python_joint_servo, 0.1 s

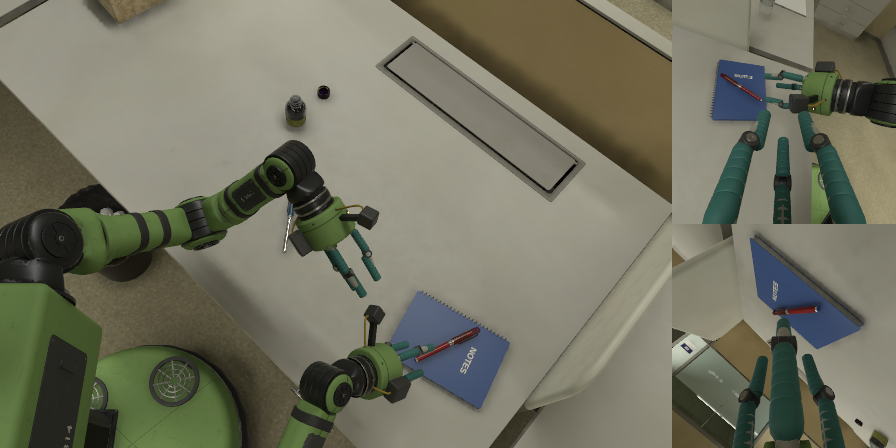R joints 64 5 -71 77 -157 60 -41, 654 101 106, 73 32 -60, -55 -24 -80, 51. L joints 36 26 6 109 -113 98 26, 548 199 228, 52 -64 -56, -23 -74 63, 36. Torso joints 623. Camera 454 -104 1103, 5 42 -90, 100 -2 5
right.servo_j([1.110, 0.087, -1.231, 1.338, -2.746, 1.041, -0.721])
right.gripper.move(0.051)
left.servo_j([0.631, 0.448, 0.109, 1.911, -1.970, 1.715, 0.458])
left.gripper.move(0.036)
torso.move(0.623)

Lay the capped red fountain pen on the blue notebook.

right.servo_j([1.131, 0.132, -1.214, 1.458, -2.719, 1.130, -0.710])
left.servo_j([0.632, 0.448, 0.108, 1.911, -1.971, 1.715, 0.458])
